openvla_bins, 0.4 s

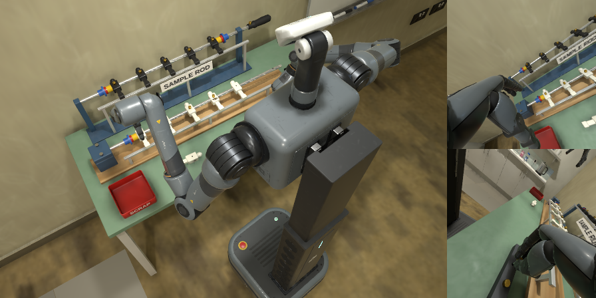R 260 -223 1687, 4 53 85, -85 46 -25, 2, tips 16 35 123, 24 52 124, 6 55 125, -14 43 56. L -308 -80 1268, 4 53 85, 61 65 -44, 96, tips 17 13 122, 29 -106 123, 6 -107 125, -18 -107 121. Base. Camera 1390, -4 -53 -85

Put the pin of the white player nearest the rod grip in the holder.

129 132 135 128 128 128 0 128 128 128 128 128 128 128 128 128 128 128 128 128 128 128 128 128 128 255 128 128 128 128 128 128 128 128 128 128 128 128 128 128 128
